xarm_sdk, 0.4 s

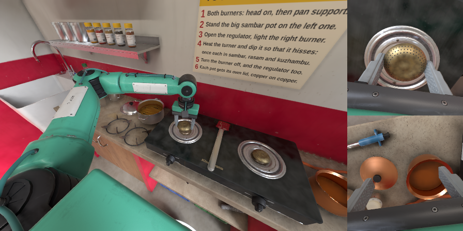R 462 -523 996, 0 0 -100, 0 100 0, 110. L 517 175 958, 1 0 -100, -16 99 0, 67. Base. Head 27 40. Camera 130 37 1363, 68 35 -64, 45 -89 0
right.set_servo_cartesian([462.1, -522.5, 995.9, 179.9, -0.1, -180.0])
right.set_gripper_position(850)
left.set_servo_cartesian([516.6, 175.1, 958.3, -179.8, 0.3, -170.7])
left.set_gripper_position(517)
base.move(0.0, 0.0, 0.0)
head.move(26.9, 40.0)

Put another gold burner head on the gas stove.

right.set_servo_cartesian([462.0, -522.4, 996.1, 179.9, -0.1, -180.0])
left.set_servo_cartesian([549.4, 180.8, 930.0, -179.8, 0.3, -170.7])
left.set_gripper_position(443)
base.move(0.0, 0.1, 0.0)
head.move(26.8, 40.0)
